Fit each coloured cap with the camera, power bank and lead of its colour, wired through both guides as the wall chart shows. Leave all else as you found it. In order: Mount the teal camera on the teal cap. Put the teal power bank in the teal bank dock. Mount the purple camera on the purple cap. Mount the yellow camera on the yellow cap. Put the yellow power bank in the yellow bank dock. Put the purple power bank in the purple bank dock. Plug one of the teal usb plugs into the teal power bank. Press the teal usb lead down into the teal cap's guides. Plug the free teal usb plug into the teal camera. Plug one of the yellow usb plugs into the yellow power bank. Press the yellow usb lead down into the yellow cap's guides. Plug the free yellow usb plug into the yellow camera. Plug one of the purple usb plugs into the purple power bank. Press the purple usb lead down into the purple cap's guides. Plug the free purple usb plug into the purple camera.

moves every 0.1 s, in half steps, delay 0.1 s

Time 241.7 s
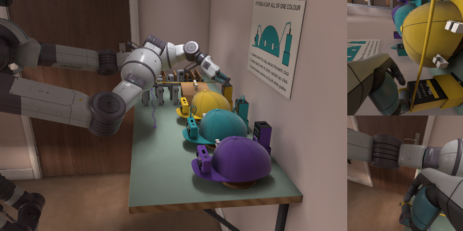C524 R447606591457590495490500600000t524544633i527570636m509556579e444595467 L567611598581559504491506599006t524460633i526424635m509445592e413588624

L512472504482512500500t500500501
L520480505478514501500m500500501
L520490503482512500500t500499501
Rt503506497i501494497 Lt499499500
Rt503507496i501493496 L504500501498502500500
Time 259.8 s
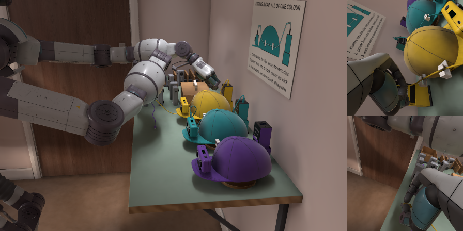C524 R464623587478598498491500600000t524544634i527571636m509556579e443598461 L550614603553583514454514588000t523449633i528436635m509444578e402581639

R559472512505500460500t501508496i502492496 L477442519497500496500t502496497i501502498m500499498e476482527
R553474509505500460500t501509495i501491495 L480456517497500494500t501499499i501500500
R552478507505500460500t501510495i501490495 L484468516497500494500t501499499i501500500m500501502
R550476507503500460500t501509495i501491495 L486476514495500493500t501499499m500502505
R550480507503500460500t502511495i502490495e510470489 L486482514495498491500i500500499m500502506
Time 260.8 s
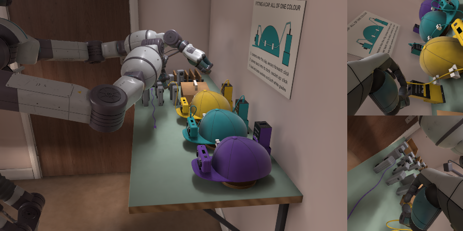C524 R493612591544590504492500600000t524545634i527570636m509556579e448586457 L542598610563577510455526586000t524450633i529433635m509445584e390579649

R540500499507500463500 L485488510495498489500
R541502495507500461500 L483492506494496485500
R539502495507502461500 L480498501492494481500
R537506497507502461500e495520477 L476508495491492477500
R535506495507502463500 L473514492492490471500
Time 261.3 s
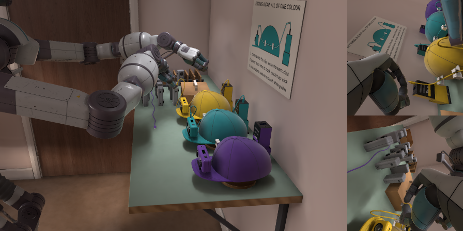C524 R504612591570571508492497600000t524545634i527571636m509556579e447590452 L538596611573568509456537582000t524450633i529433635m509445585e380583654

R534506490506500467500 L469520488490488466500
R524506487505500474500 L472522484490488468500
R519506482503500480500 L476520485492490473500
R511508477502500484500t502511494 L478516483493492475500
R508508471501500490500t502508496i502492496m500500499 L480516485493492477500e468584484
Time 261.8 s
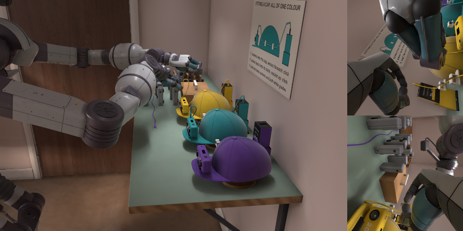C524 R511612587584554510491495599000t524544634i527570636m509556579e445596446 L532600608586549512459553574000t524450633i529433635m509445585e368591658

R502510468501500494500t501505497i501494497 L482516485493492479500e472604470
R501508466 L487512492494492481500i500502500
R498510467 L488510496496494485500
R497508477t501506497i501495497 L494508499
R500508486 L498504500501498496500i500501499
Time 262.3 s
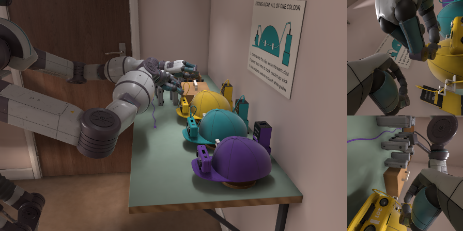C524 R511615579585551510491495599000t524544633i527570636m509556578e444599439 L528602606591538514464562570000t524450633i529434635m509445585e363610651

R499504494
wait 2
L500500500
hold
R500504500502500500500
R502510500506500499500t501505498m500500501
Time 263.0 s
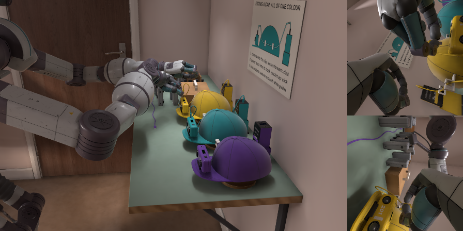C524 R511615579585552510491495599000t524544633i527570636m509556578e443599438 L528602606592537515464562570000t524450633i529434635m509445585e363612651

R502516500508500499500i501496498
R502518500508500501500
R502516500
R500516500502500500500
R500512500
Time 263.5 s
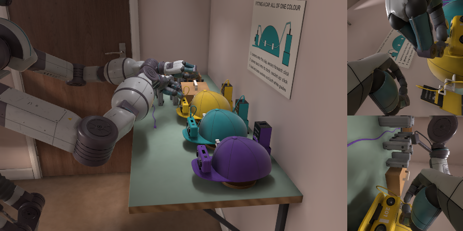C524 R511619579585552513491490599000t525544634i527570636m509556579e441604437 L528602606592537515464562570000t524450633i529434635m509445585e363612651

R500508500
hold
hold
hold
hold
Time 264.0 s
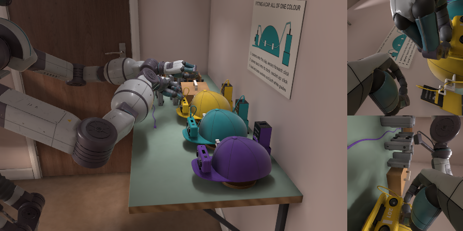C524 R511620579585551513491489599000t524544634i527570636m509556579e441605437 L528602606592537515464562570000t524450633i529434635m509445585e363612651

Ri500495498 Lt500499499
Ri500496498
hold
Rt501506497i501495497
Ri501494497
